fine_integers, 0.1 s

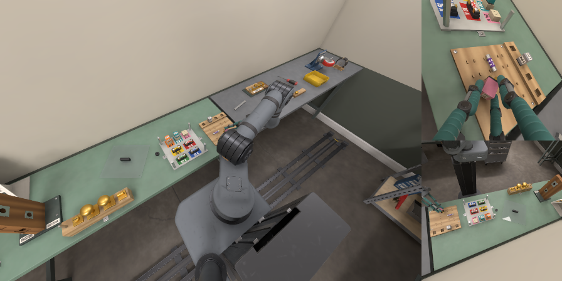R 456 -325 44, 62 44 -65, 63 22 75, 33. Base. Camera -1 129 841, 47 -32 -82, -56 -83 0
45631,-32517,4426,14007,21882,11032,3346,0,0,0

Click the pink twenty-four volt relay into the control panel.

46331,-31484,5173,15512,21568,11261,0,-1,0,0
